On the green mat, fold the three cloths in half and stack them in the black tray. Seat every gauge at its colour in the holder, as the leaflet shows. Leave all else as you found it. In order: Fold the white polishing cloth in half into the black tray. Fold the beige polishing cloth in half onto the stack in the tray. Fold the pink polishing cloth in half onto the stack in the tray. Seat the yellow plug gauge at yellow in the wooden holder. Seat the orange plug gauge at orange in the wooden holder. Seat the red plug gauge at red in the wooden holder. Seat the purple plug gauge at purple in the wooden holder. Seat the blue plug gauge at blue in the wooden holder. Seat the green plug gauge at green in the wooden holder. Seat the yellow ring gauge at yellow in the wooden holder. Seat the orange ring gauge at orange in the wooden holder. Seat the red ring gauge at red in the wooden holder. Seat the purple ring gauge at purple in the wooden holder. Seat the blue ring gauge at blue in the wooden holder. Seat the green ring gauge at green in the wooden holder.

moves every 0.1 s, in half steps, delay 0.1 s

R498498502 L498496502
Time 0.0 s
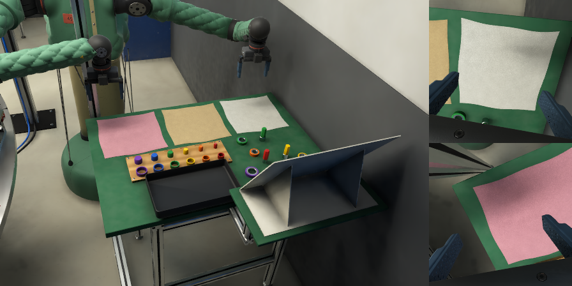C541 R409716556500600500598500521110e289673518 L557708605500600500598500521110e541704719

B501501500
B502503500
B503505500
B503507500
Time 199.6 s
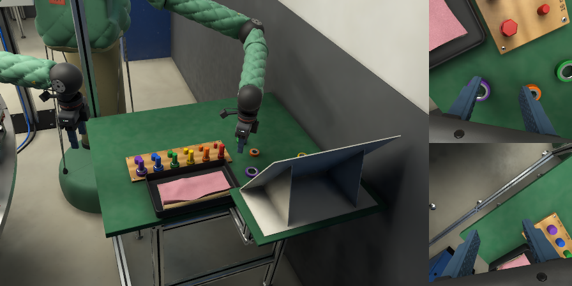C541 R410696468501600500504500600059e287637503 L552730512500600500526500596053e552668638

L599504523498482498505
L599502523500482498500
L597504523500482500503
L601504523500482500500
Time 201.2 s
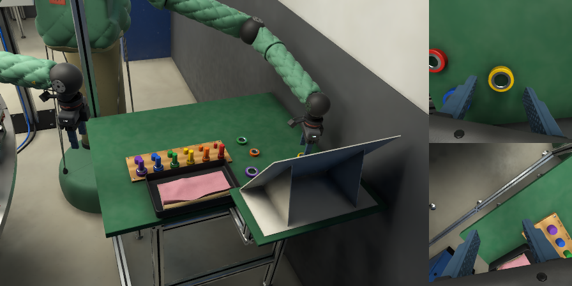C541 R410696468500600500504500600059e286637503 L608741523500600500500500600064e552667637

hold
hold
hold
L498500504
L498504504
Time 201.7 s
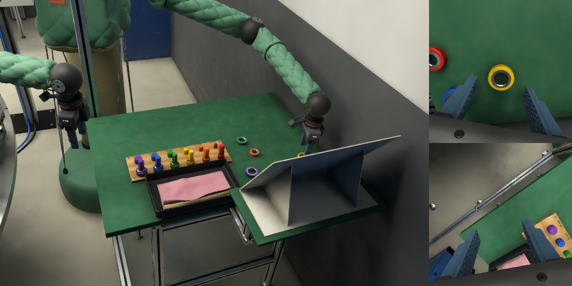C541 R410696468500600500504500600059e286637503 L608741523501600500500500600064e552667637

L498512504
L500518506498500502500
L500522506
L500520504
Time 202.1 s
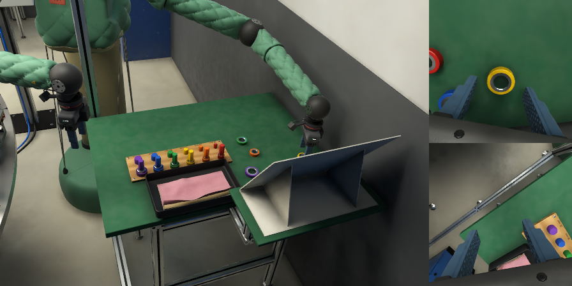C541 R410696468500600500504500600059e286637503 L608746523499600500500500600064e551670636

L498518504
L498518504500500498496
L498514504
L496510504
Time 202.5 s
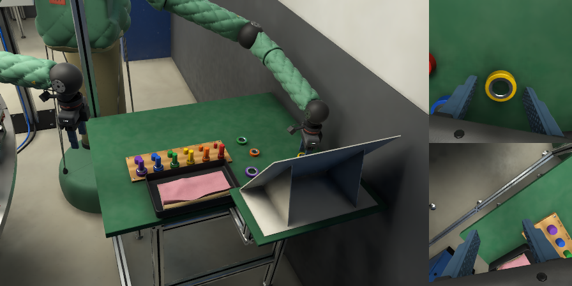C541 R410696468500600500504500600059e286637503 L608750523500600500500500600060e551672635

L498504504
hold
hold
L498494504500498500489
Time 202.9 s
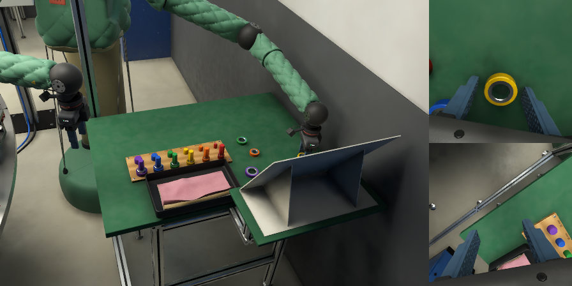C541 R410696468500600500504500600059e286637503 L608751523500600500500500600060e550673635

hold
L498496504
L498496504500500500481
hold
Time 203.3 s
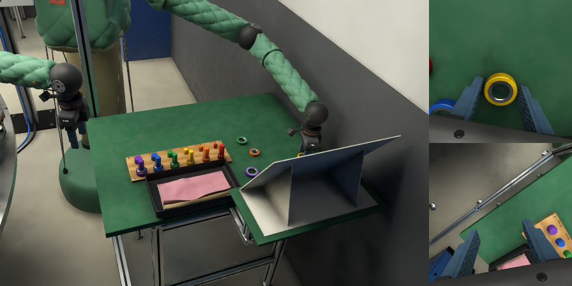C541 R410696468500600500504500600059e286637503 L608751523500600500499500600041e550673635

hold
hold
L498496504498500500490
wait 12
L498496506
hold
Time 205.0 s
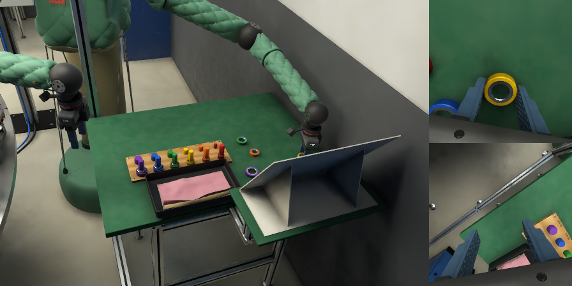C541 R410696468500600500504500600059e286637503 L608751523500600500499500600041e550673635

hold
hold
L498492504
L498486504
L498474504
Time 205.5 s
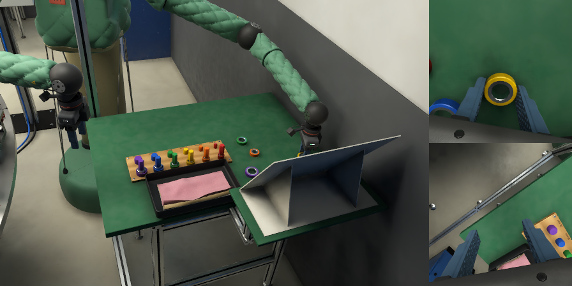C541 R410696468500600500504500600059e286637503 L608750523500600500499500600041e551672636

L496464504
L488456504
L478448505e506486492
L464444503
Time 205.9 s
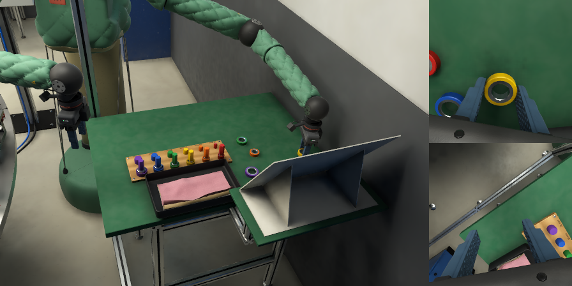C541 R410696468500600500504500600059e286637503 L606743523500600500499500600041e552667638

L452444503500500500500
L440444504
L434444502
L424450502500502500500
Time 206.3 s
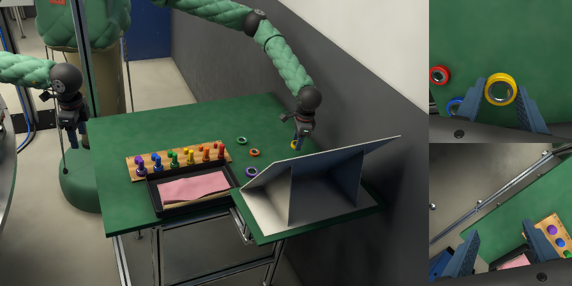C541 R410696468500600500504500600059e286637503 L593731523500600500500500600041e555658643

L418460502500506502500
L410472500500508502500
L402480501500510502500
L400488501500512500500
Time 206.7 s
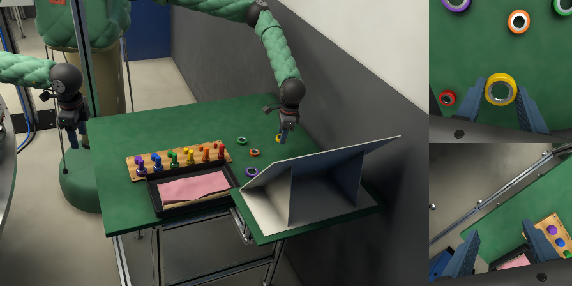C541 R409696468500600500504500600059e286637503 L574727522500600500506500600041e557651646

L396492501500514500500
L392494501500514500500
L394496501498514502500
L392496499498514502500
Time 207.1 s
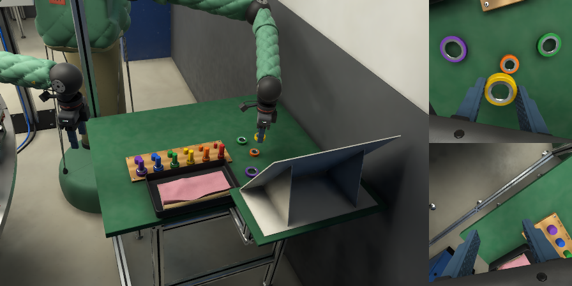C541 R410696468500600500504500600059e287637503 L555726521500600500515500599041e557650647

L394496499500514500500
L394496499500512500500
L394494497500514500500
L394496499500514500500
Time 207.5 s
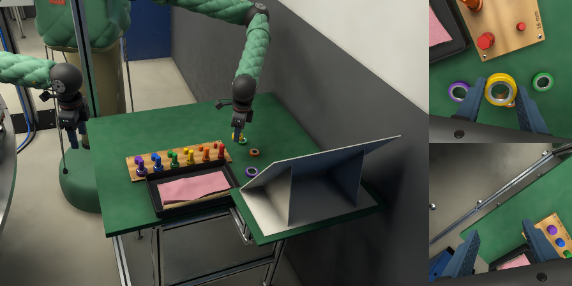C541 R410696468500600500504500600059e287637503 L531726520500600500526500597041e555658645

L394496499500514502500
L394496499500514502500
L396496497500514500500
L398498497500512500500
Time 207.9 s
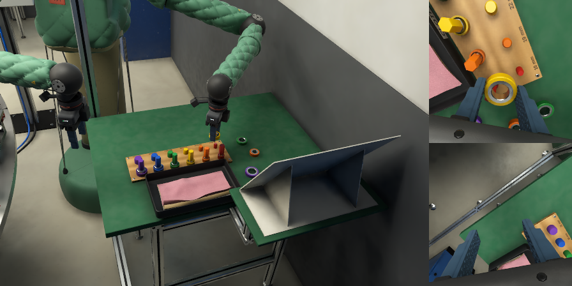C541 R410696468500600500504500600059e287637503 L512727519500600500534500594041e552669640

L400500497500512500500
L414504498500510500500
L430512500500508500500
L454520501
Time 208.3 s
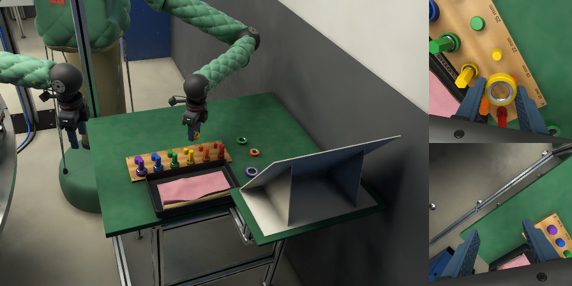C541 R409696468500600500504500600059e287637503 L495728518500600500541500591041e548680633

L470528501
L486532502498502502500
L492534502
L496532502500500500500
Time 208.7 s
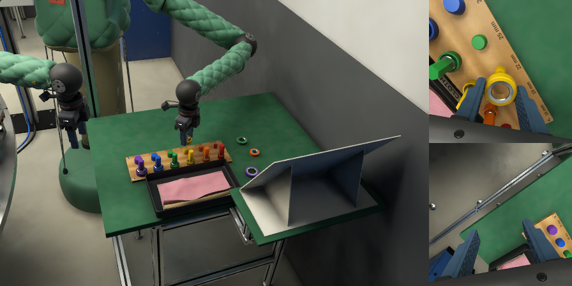C541 R410696468500600500504500600059e287637503 L491736518499600500542501591041e545684633

L498526502
L498516502
L498508502
L498502502
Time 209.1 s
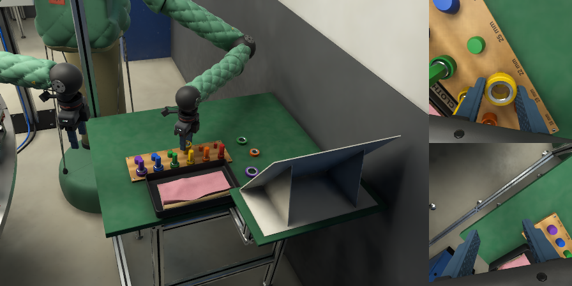C541 R409696468500600500504500600059e287637503 L491740518499600500542500591041e544686633

hold
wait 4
L500496500
hold
hold
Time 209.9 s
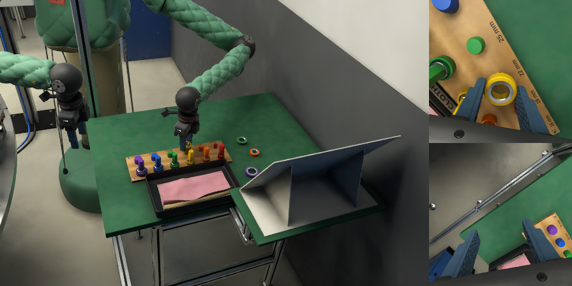C541 R410696468500600500504500600059e287637503 L491740518499600500542500591041e544687633

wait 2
L498498502
L498502502
L498504502
L498504502
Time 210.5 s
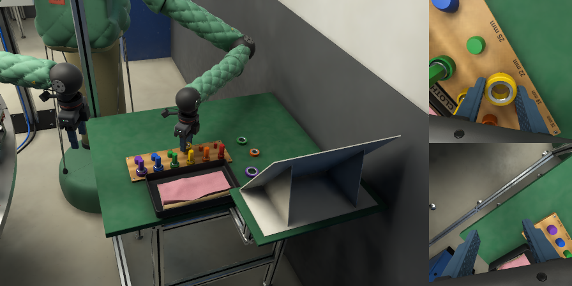C541 R410696468500600500504500600059e287637503 L491741518499600500542500591041e544687633

L498506502
L498506502
L498506502
L498506502
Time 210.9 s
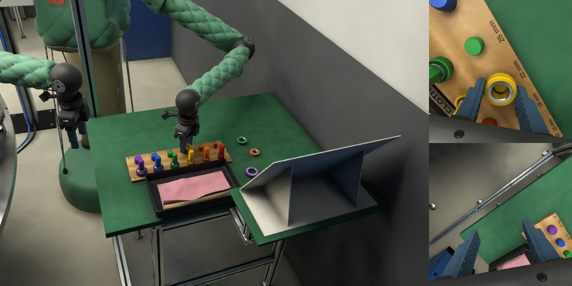C541 R410696468500600500504500600059e287637503 L491744518499600500542500591041e544688633

L498506502
L498504502
L498506502
L498506502
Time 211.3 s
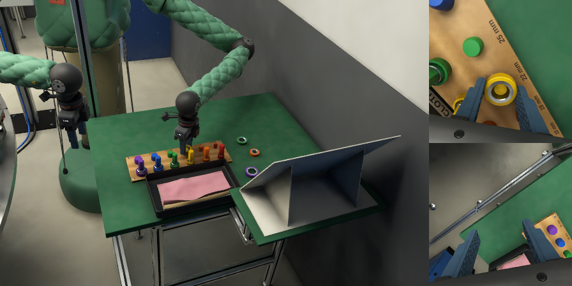C541 R410696468500600500504500600059e287637503 L491746518500600500542500591041e543688633

L498506502
L498504502
L498506502
L498506502
